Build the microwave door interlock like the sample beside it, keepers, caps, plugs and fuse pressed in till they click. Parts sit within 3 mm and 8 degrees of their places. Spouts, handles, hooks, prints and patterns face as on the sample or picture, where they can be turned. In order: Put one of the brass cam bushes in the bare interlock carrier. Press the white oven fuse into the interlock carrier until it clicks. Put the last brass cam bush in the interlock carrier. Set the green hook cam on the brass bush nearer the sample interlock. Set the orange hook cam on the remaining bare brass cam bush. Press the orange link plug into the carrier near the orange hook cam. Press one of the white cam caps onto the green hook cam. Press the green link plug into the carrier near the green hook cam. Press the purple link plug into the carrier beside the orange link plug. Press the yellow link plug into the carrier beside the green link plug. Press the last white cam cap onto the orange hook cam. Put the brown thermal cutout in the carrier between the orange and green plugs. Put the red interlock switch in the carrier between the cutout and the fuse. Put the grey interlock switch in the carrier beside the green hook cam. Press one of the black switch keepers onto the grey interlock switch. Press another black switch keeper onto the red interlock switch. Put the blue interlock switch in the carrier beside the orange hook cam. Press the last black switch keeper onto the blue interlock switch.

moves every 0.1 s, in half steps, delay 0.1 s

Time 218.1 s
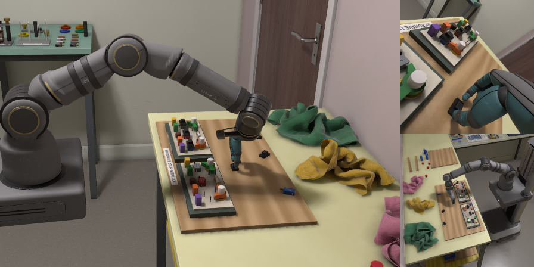C525 R532663550500600500486500599010t513523604i513555605m505536562e467586526

Rt500499501i500502501m500501500
hold
R500498500m500500501
Rt500499500
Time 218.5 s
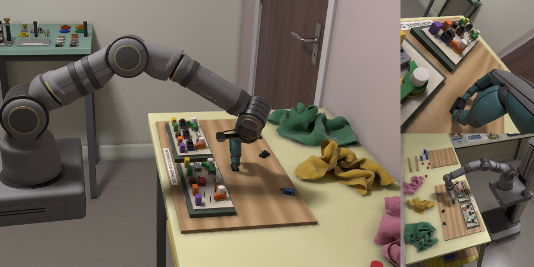C525 R532663550500600500486500599012t513522605i513557606m505537562e467586526

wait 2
Rt500506500i500494500
Rt500505500
Rt500505500i500494500
Rt500505500i500494500
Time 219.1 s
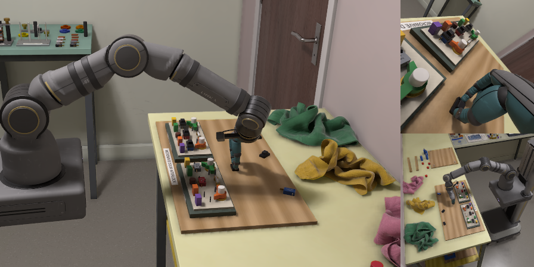C525 R532663550500600500486500599006t513526605i513553606m505537563e467586526

Rt500504499i500495499m500500499
Rt500507498i501492497m500500498
Rm500500497
Rt500509497i501492497
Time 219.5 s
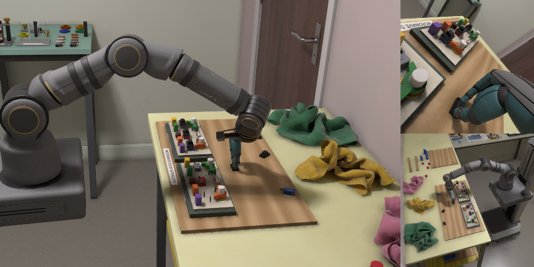C525 R532663550500600500486500599003t513527605i513550605m505537561e467586526

Rt501509498i501492498m500500497
Rt501510497i502490497
Rt501511497i502489497m500500497
hold
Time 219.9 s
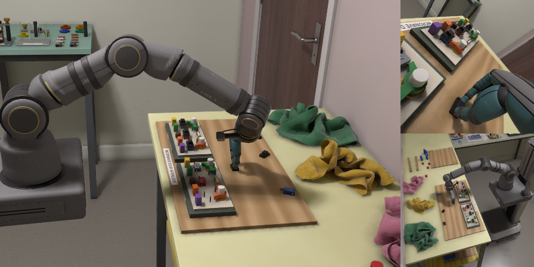C525 R532663550500600500486500599003t513528605i514550605m505537558e467586526

R500498500
R500494500t501512496m500500498
R500482498
R500468498
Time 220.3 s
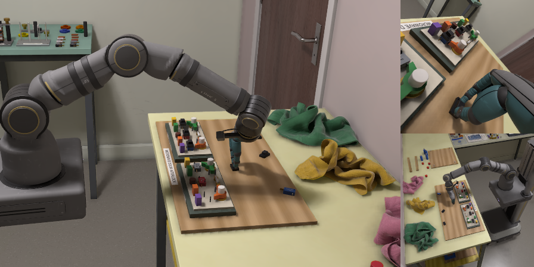C525 R532662550500600500486500599003t513528604i514550606m505537555e466586526

R500450498i501489496m500500498
R498432498
R477426490
R445436475
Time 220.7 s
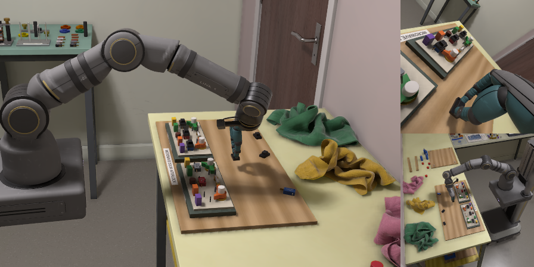C525 R531652550501600500486500599003t513528604i513549606m506537554e463581526

R416458464
R401480458
R403502457498502502500
R416520462
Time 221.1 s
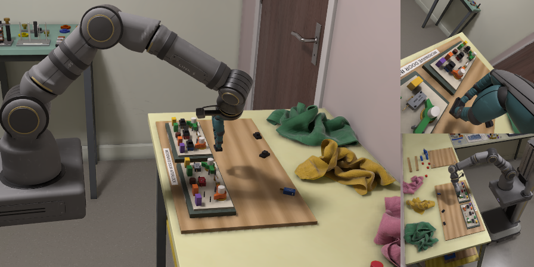C525 R515647543501600500486500599002t513528604i513549606m506537554e451567523

R439532472
R464538484
R485532491
R496520496
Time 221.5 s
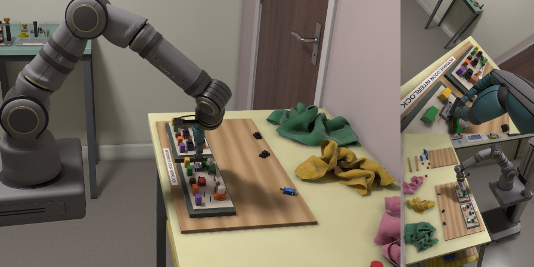C525 R507653539500600500487500599002t513528604i513549606m506537554e448565522

R500508498500500500500
hold
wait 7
R500502500500502500500
R500504502500504500500
